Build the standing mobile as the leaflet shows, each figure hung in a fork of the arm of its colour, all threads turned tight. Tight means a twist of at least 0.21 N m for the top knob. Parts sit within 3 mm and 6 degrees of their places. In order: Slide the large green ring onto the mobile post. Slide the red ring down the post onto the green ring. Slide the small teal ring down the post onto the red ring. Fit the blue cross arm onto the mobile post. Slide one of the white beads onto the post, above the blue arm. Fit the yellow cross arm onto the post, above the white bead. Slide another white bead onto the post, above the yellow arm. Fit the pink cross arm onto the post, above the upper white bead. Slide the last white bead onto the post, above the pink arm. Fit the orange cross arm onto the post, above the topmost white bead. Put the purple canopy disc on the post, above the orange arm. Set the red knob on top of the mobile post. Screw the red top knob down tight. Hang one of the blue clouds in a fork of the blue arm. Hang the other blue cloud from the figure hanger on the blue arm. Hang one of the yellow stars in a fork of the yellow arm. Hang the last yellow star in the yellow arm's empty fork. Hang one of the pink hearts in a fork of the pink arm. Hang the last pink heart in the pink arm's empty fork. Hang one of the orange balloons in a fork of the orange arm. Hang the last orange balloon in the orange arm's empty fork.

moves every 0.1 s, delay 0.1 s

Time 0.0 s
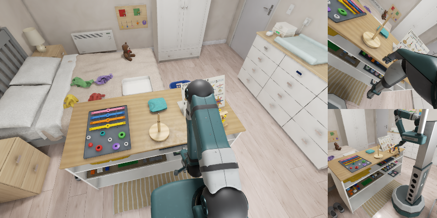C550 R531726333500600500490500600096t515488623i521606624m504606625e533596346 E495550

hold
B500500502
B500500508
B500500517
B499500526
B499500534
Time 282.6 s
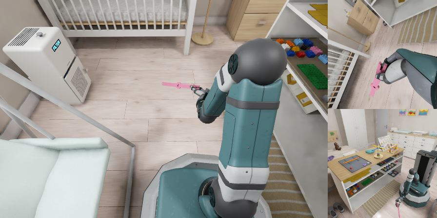C555 R543652392445512583576547544003t515535624i521552625m504553625e548551310 E505555

R511472500505497483500
R511473499505498483500
R510473499506498483500
R510473499506498483500
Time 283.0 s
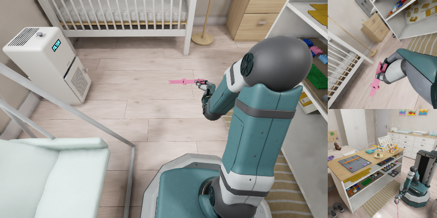C555 R548641392445519582583523550003t515535624i521552625m504553625e550545302 E505555

R510473499506499483500
R509473499506499483500
R509474499506499483500
R509474498505500483500
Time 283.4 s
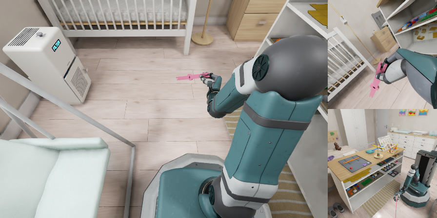C555 R552630391449526582585498553003t515535624i521553625m504553625e551541294 E505555

R509474498505500483500
R508474498506500483500
R508474499506500482500
R508474498506501483500
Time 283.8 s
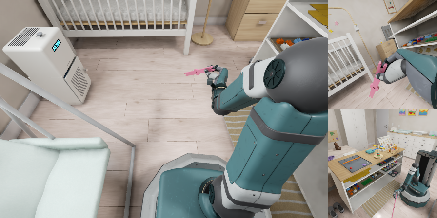C555 R556620391456531584581474552003t515535624i521553625m504553625e551538287 E505555

R507474498506501483500
R507475498506502483500
R507475498507502483500
R507475498507503483500
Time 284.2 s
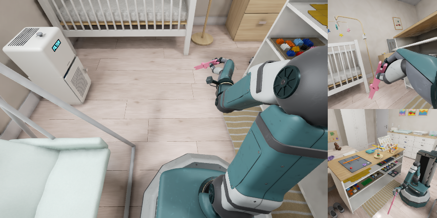C555 R559610390465534587572450548003t515535624i521553625m504553625e551536280 E505555

R507475498506503483500
R507475498506503483500
R507476498506504483500i498485494m501495498
R507476498506504483500
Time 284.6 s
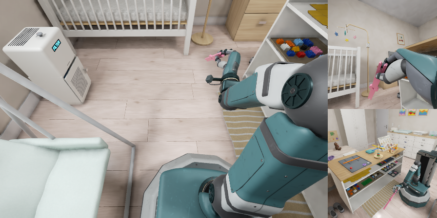C555 R563599389477533591559430540003t515536624i521553625m504553625e550535275 E505555

R506475498505505483500
R506475498505505483500
R507476498506505484500i502485493m500496498
R507477498506506484500
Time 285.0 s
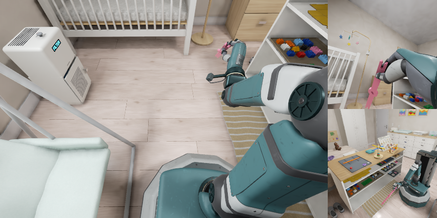C555 R566589389491530595543415531002t515536624i517554626m505553625e550534271 E505555

R507476498506506484500
R507476498505507483500
R506476498505507484500
R506477498505507485500
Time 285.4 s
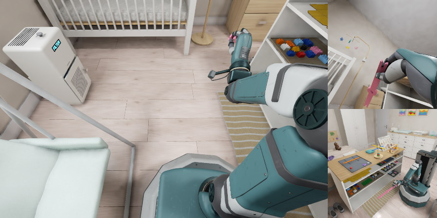C555 R569579388506523597524405521002t516537624i520554626m505553625e549533268 E505555

R506478498506507486500
R505483499505506488500
R503488499503505492500
R502494500501502496500
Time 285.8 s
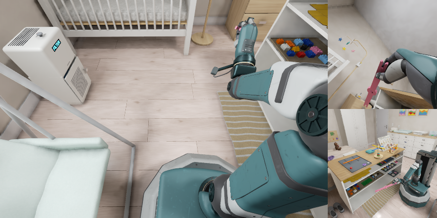C555 R572570387519514597506401513002t516537624i520554626m505553625e549533266 E505555

Rt502519492i500484493
hold
hold
hold
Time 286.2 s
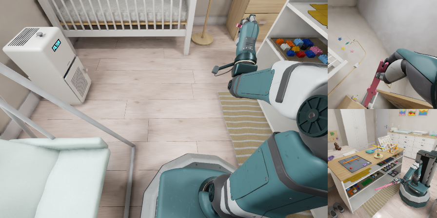C555 R573569387522512597503401512002t516537623i520554626m505554625e549533266 E505555

R500497500
R500493500e500493500
R500487499e500486501
R500482500t501519493i500483493e500480502
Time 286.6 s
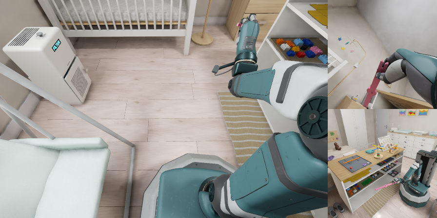C555 R573568387522513597503401512002t516537623i520554626m505554625e549533266 E505555

R500478500e500479500
R500474500500500499500e499478498
R500473500m500493497e499478497
R500476500e500478499
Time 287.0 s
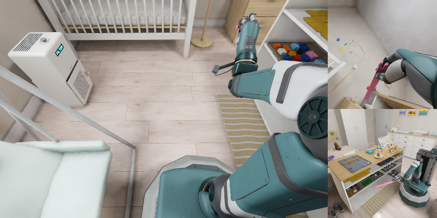C555 R573568387522512597503401512003t515536624i525552625m505556626e549533265 E505555

R500478500e500478500
R500478500m500491495e500478500
R500478500e500478500
R500477500e500478500
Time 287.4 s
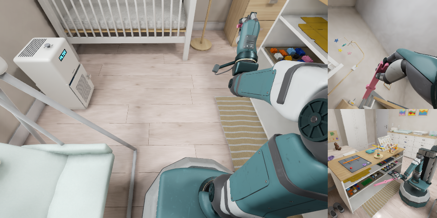C555 R573567387522512597503401512003t515536624i525551625m504556626e549533265 E505555

R500478500e500478501
R500478500t503521492i495485493e500478500
R500479500e500478501
R500478500e500478500
